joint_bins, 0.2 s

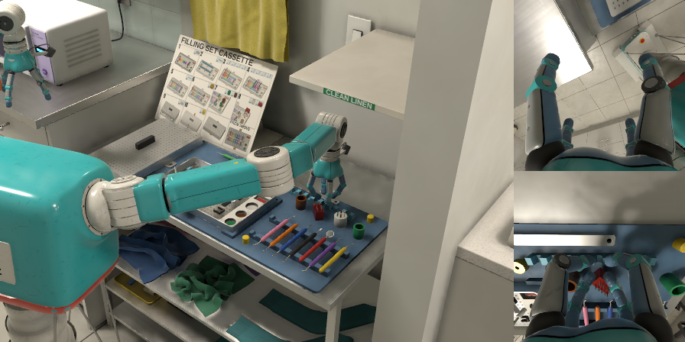R joints 82 83 -81 59 -75 84 -34, 512 -606 799, 0 0 -100, -89 -45 0, 23, tips 0 -19 121, 19 0 121, 0 17 121, -17 0 121. L joints 101 69 -50 106 -65 114 -22, 410 249 1010, 0 0 -100, 0 -100 0, 126, tips 0 73 123, 73 0 123, 0 -73 123, -73 0 123. Torso joints 264. Base. Camera -861 -921 1789, 78 29 -55, 35 -94 0

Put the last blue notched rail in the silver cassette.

124 127 128 128 128 124 128 51 128 127 129 129 128 129 128 130 129 126 128 129 128 128 128 128 128 128 128 255 128 128 128 128 128 128 128 128 128 128 128 128 128 128 128 128
